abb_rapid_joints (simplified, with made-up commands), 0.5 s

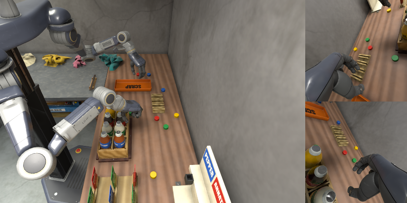R joints 38 58 -85 104 49 -64 12, 472 -25 182, 6 0 -100, 66 75 4, 42, tips 15 18 124, 23 75 125, 6 76 125, -10 40 66, -22 40 59. L joints 87 46 -69 107 66 -83 -26, 426 332 200, 0 0 -100, -86 50 0, 37, tips 15 -21 124, 24 -73 125, 6 -73 125, -10 -41 66, -22 -39 60. Torso joints 654. Base. Camera 636 -624 834, -8 75 -66, 99 14 4
T_ROB_R: MoveAbsJ [38.3,58.3,-84.5,103.9,49.2,-64.0,12.3], v10, fine, tool0;
T_ROB_R: g_MoveTo 42.1;
T_ROB_R: Set_thumb [14.6,18.5,124.0];
T_ROB_R: Set_index [23.5,75.5,125.1];
T_ROB_R: Set_middle [6.3,75.7,125.4];
T_ROB_R: Set_ring [-10.0,40.0,66.0];
T_ROB_R: Set_little [-21.5,39.6,59.1];
T_ROB_L: MoveAbsJ [87.4,46.1,-69.2,107.1,66.2,-83.5,-25.9], v10, fine, tool0;
T_ROB_L: g_MoveTo 37.3;
T_ROB_L: Set_thumb [14.7,-20.8,124.1];
T_ROB_L: Set_index [23.7,-73.4,125.4];
T_ROB_L: Set_middle [6.5,-72.7,125.2];
T_ROB_L: Set_ring [-10.1,-40.6,65.8];
T_ROB_L: Set_little [-21.6,-38.9,59.6];
Set_torso [653.8];
Set_base [0.0,0.0,0.0];

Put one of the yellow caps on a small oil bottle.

T_ROB_R: MoveAbsJ [40.5,58.0,-82.8,78.1,71.3,-54.1,-26.2], v300, fine, tool0;
T_ROB_R: g_MoveTo 42.0;
T_ROB_R: Set_thumb [14.7,18.2,124.0];
T_ROB_R: Set_index [23.4,75.5,125.0];
T_ROB_R: Set_middle [6.3,75.4,125.4];
T_ROB_R: Set_ring [-10.0,40.1,65.4];
T_ROB_R: Set_little [-21.9,39.6,58.9];
T_ROB_L: MoveAbsJ [87.5,46.1,-69.2,107.1,66.2,-83.5,-25.9], v10, fine, tool0;
T_ROB_L: g_MoveTo 37.2;
T_ROB_L: Set_thumb [14.6,-21.0,124.1];
T_ROB_L: Set_index [23.7,-73.4,125.5];
T_ROB_L: Set_middle [6.5,-72.8,125.2];
T_ROB_L: Set_ring [-10.1,-40.3,65.1];
T_ROB_L: Set_little [-21.3,-38.9,59.7];
